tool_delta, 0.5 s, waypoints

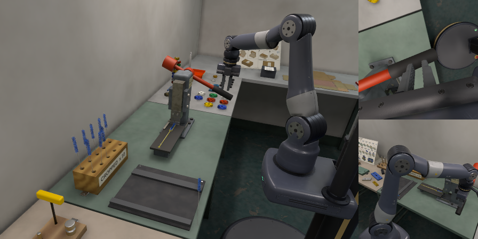R 266 452 1256, -2 100 1, 96 2 -29, 18. Base. Camera 660, 3 46 89, 100 -6 0

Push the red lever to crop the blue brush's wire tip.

R501505432498500500499 B500500500
